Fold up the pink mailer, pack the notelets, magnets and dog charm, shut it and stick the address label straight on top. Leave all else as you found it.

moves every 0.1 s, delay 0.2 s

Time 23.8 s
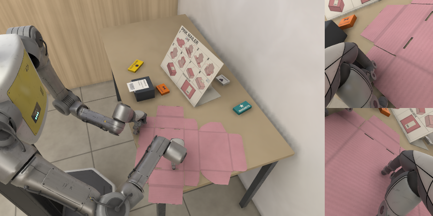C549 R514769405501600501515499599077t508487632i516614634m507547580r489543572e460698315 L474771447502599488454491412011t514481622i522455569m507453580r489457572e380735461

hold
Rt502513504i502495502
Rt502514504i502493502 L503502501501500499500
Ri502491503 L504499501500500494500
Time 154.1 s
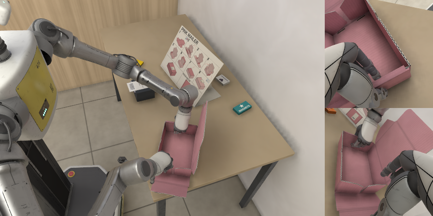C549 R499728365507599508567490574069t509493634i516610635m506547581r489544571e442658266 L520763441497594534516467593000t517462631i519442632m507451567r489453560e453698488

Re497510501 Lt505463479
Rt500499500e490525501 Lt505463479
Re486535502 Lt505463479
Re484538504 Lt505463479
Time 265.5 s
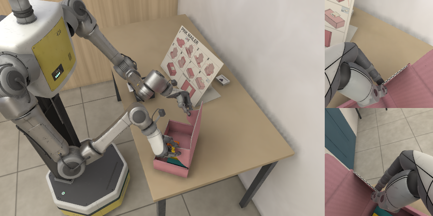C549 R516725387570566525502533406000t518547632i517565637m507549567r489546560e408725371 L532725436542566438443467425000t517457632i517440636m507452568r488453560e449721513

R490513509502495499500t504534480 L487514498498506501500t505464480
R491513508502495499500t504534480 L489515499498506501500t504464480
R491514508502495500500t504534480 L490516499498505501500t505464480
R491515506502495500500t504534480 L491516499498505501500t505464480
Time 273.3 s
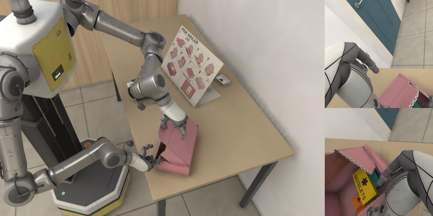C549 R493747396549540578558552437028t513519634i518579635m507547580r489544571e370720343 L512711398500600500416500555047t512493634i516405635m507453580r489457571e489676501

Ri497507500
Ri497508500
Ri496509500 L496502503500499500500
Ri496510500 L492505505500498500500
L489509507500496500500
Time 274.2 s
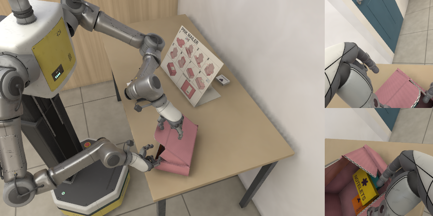C549 R493746396549540578558551437028t513519634i517579635m507547580r489544571e371720343 L508715400500600500414500551046t512492634i516405635m507453580r489457571e487679502

Ri496512500 L491518504
Ri496512500 L494519503e495509503
Ri496512500 L497521502t500504499e495508503
Ri496512499 L500522501498500498500e494511504
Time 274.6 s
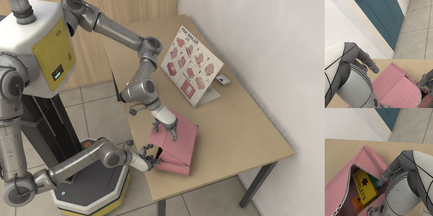C549 R493746396549540578559551437029t513519634i516581636m507547580r489544571e371720343 L503722402500600500413500549046t512492634i516405635m507453580r489457571e484685503

Ri496512499 L503521501497500495500e493513506
L506520500496500492500e492514507
Ri496513499 L510518500495500490500e491514507
L513515499493500489500t500501501e491513508
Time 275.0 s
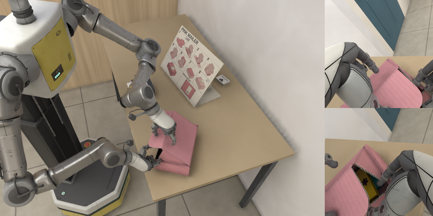C549 R493746396549540578559551437029t513519634i516581636m507547580r489544571e371720343 L503729402503600498413503549049t511494633i516405635m507453580r489457571e482688504

L515513499492500488500t500500501e491513509
L514509499493500488500t500498501e492511507
L512505499494500490500t501495501
Ri496513500 L508502500496500493500t501493501
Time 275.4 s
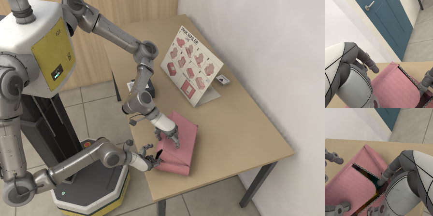C549 R493746396549540578559551437030t513519634i516582635m507547580r489544571e371720343 L509736401519597489415522548054t510500633i516405635m507453580r489457571e478695508

Lt501492501
Lt501491501
Ri496512499 Lt502491501
Lt501497500i500501500
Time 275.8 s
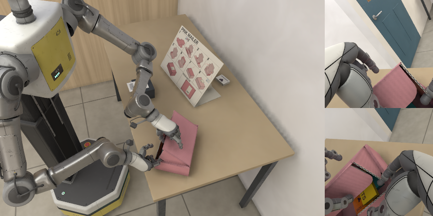C549 R493746396549540578559551437030t513519634i516583636m507547580r489544571e371720343 L511736400527595485417530546053t511498634i516405635m507453580r489457571e477696509

L502500501499500499500t500501500i500505500
L501500502499500498500i500508500
L500500504498500497500i500510500
L500499505498500496500t500499500i500511500
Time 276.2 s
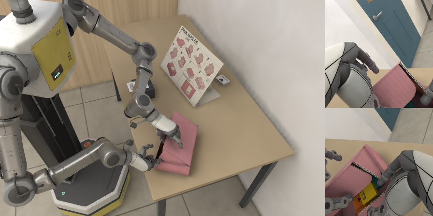C549 R493746396549540578559551437030t513519634i516583636m507547580r489544571e371720343 L511736400527595485417531546051t511498634i516407635m507453580r489457571e477696509

L501500505499500496500t500496501i500502500
L501500504499500497500t500491501i500503500m500500499r500500499
L500500504498500497500t501488500i501504499m500500498r500500498
L500500504498500497500t501489500r500500497
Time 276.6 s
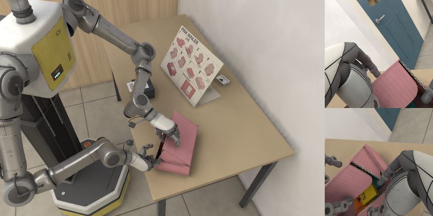C549 R493746396549540578559551437030t513519634i516583636m507547580r489544571e371720343 L511736401531593483418536546048t510500634i516418635m507453580r489457571e476698511

L500500504498500497500t500490500i500504500m500500498
L500500505498500497500t501491500i500503500
L499500505498501496500t501491500
L499500504t500492500
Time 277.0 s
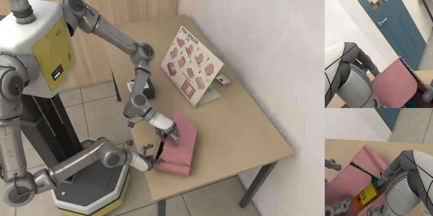C549 R493746396549540578559551437030t513519634i516583636m507547580r489544571e371720343 L510736402535592480420540544040t511494634i517422635m507452578r489456569e474699513

L499500504499500497500t500494500
L500500505498500496500t500494500
Lt501491500i500504500
Ri497513498 Lt501491500m500501499
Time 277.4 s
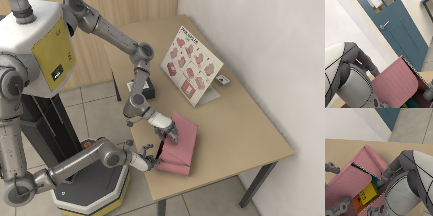C549 R493746396549540578559551437030t513519634i516583636m507547580r489544571e371720343 L510736404538590479422544544036t512490634i517424635m507452578r489457568e473700515

L501501502t500492500
Lt500493499
Lt500493499
R500500501500500500500i496514500 L500500501500500500500t500494499
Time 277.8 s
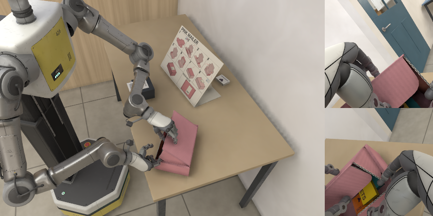C549 R493746396549540578559551437030t513519634i516582635m507547580r489544571e371720343 L510736404540589477423546544033t512488634i517426635m507452578r489457568e473701516

Lt500494500
Lt500490500i500506499
R500502499i498510500 Lt500490500
Ri499509500 Lt500491500
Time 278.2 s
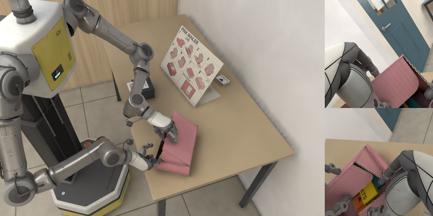C549 R493746397549540577559550437031t513519634i515586635m507547580r489544571e370720343 L510736404540589477422546544032t512488634i517426635m507452578r489457568e473701515

Lt500492499
Ri499508500 L500500502t500493499
Ri499507500 L501501503t500493499
Ri500507500 L501501502499500499500t500493500
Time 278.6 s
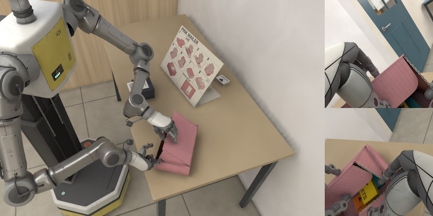C549 R493746396549540578559550437032t513519634i515586635m507547580r489544571e370720343 L510736404540589478422546544029t513486634i517427635m507452577r489457568e473701516

Ri500507500 Lt499494500
Ri500506500 Lt499494500
Lt499494499m500501499r500499499
R500501500i499505500 Lt499494499i501505499
R498497500 Lt499494499
R496494501500499500500i499505500 Lt499494499m500500499
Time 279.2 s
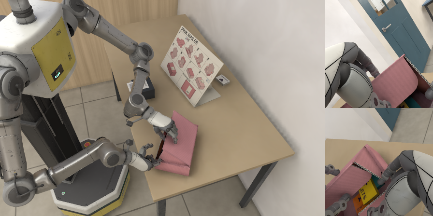C549 R493746396549540578559551437031t513519634i516585636m507547580r489544571e370720343 L510736404540589477423546543029t513485634i517428635m507452577r489456568e472701516

R495491502i500502500 L500500502t499494499m500500499
R495490502500499500500i501499500 Lt499494500
R493491498i501496500 Lt499494500
R491493492i502494500 Lt499494500
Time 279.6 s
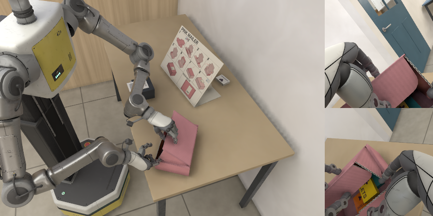C549 R492744396548540578559551438034t513518634i515590636m507547580r489544571e370720342 L510736404540589477423546543028t513485634i517428635m507452576r489456567e472701516

R489493485i502494500 Lt498494499
R487493480i501496500 Lt498494499
R487490473e488478475 L498503501499500497500t498494499
R488488469 L496506502498500495500t498494500
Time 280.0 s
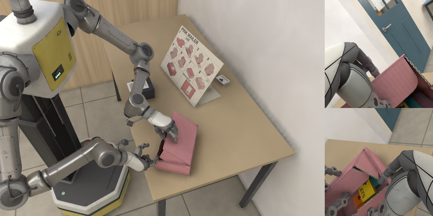C549 R487741391548540578559551438031t513519634i516585636m507547580r489544571e364715336 L510736405540589477423546543028t513485634i517428635m507452576r489456567e472701516

R490489471 L494508503496500493500t498494500r500500499
R493490477 L494510503495500491500t498494499
R496494487 L494511503494500491500t498492499i500507499
L495510503495500492500t498492499
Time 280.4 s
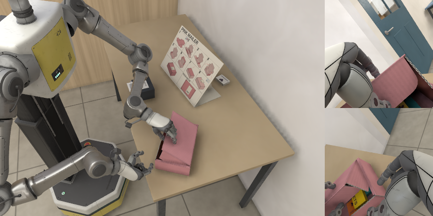C549 R483737380548540578560551438030t513519634i516583636m507547580r489544571e360707328 L509738405546585474426553542028t513485634i517428635m507452576r489456567e470704517

L496508502496500493500t498492500
L496507502497500494500t498492499m500500499
L497504501498500496500t498492499
L499501501t498493499m500500498r500500499
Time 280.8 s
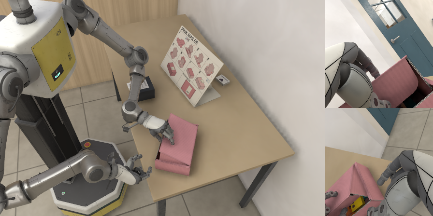C549 R482735376548540578560551438030t513519634i516583636m507547580r489544571e359704325 L508741406556577469433564538027t513484634i517429635m507452576r489456566e465709518

Lt498493499m500500497r500499498
R499499501 Lt498495499i501504499r500499497
L499500501500500501500t498497499i500503499r500500499
L497499502502500505500t499499500i500501500m500500501r500501501e505496500
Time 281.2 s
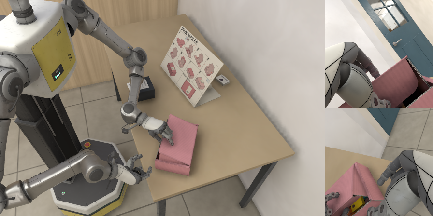C549 R482735376548540578560551438030t513519634i516583636m507547580r489544571e359704325 L507742406558575468435566537027t513484634i517429635m507452573r489455565e464710519

L494498503505500510500t500499500i500501500
L492497504507500512500t500499500i500501500
L491497505507500513500t500499500i500503499
L491498505507500513500t500499500i501504499
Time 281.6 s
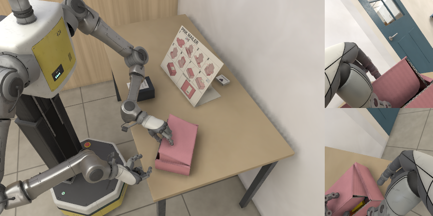C549 R482735376548540578560551438030t513519634i516583636m507547580r489544571e358704325 L505743406550582472428557540032t513486634i516423636m507452574r489456565e465709519

L491498504508500513500t500501500i501503499e510490496
L492500503507500511500t499505500i501496499m500500502r500500502e510490495
L494502502505500510500t499503500i500491500m500501504r500501504
L495506502505500509500t500501500i500491500m500501505r500501504
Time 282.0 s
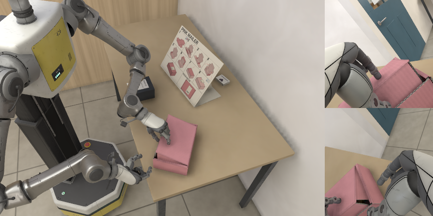C549 R482735376548540578560551438030t513519634i516583636m507547580r489544571e358704325 L501742408533592481419538545033t513486634i517423635m507452574r489456565e468706518

L495508501505500509500t500498500i500493500r500500503
L496510501504500508500t500497500m500500502r500500502
L497511501504500506500t501497500
L498511501503500505500t501497500i501501500
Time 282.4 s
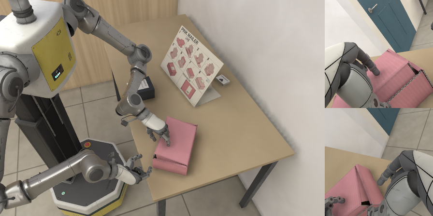C549 R482735376548540578560551438030t513519634i516583636m507547580r489544571e358704325 L498746409519597489415522547039t512487634i516411635m507453579r489456570e470704516

L498510501503500505500i500502500m500500501
L499509501502500504500i500503500
L499506501i500505500
L499505502i501505501
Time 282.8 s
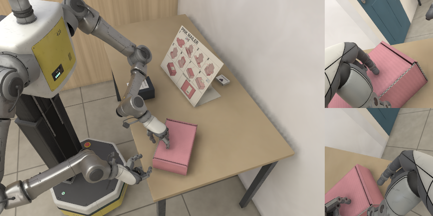C549 R482735376548540578560551438030t513519634i516583636m507547580r489544571e358704325 L498750409513599493414515548037t513485634i516410635m507453580r489457571e470704515

Li501506501
Li502507501
Li502508500
Li502509500
Li502509500
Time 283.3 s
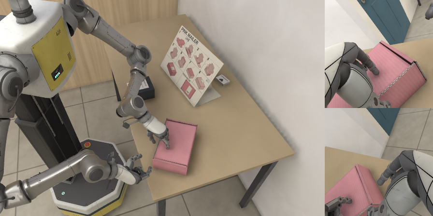C549 R482735376548540578560551438030t513519634i516583636m507547580r489544571e359704325 L498750409514599492414516548037t513484634i515410635m507453580r489457571e469704515

Li502510500
hold
Li502511500
hold
Li502512500
Li502512500
Li502513499
L498505502i502513499
Li502514499
Le492509498
L497505501i502514499e477523497
Li502514499e466531494
Li502515499e462531491
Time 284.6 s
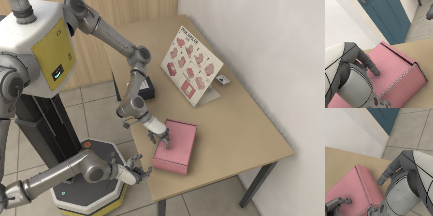C549 R482735376548540578560551438030t513519634i516583636m507547580r489544571e358704325 L498750409514599492414516548035t513484634i516412636m507453580r489457571e468706514

Le460529489
Le463524487
L498506503e478514491
Le492505497
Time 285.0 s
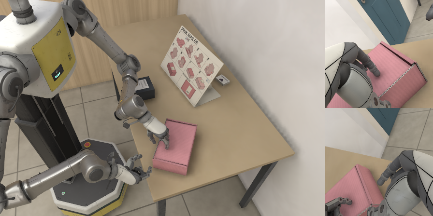C549 R482735376548540578560551438030t513519634i516583636m507547580r489544571e358704325 L498750409513599492414516548034t513484634i516415636m507453580r489457571e453719511

hold
Li502512498
hold
R501499499498497500500t500501500i500497500 L498503502t500499500i500507499
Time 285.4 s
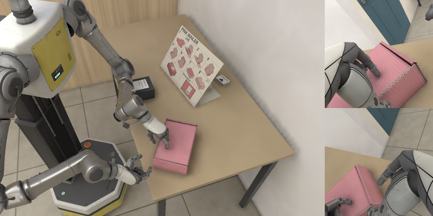C549 R482735376548540578560551438030t513519634i516583636m507547580r489544571e359704325 L498750409514599492414516548034t513484634i517415636m507453580r489457571e447722509

R505498493495491501500t501503500i500494500 L498495502t501496500i500507500
R509498486491484501500t501504500 L499486503502501502500t501492500i499504500
R513497480488478501500t501504500i500494500 L501477505502504501500t502491500i500503500
R515496476486475502500t501504500i500494500 L502476511503511502500t501497500i500503500
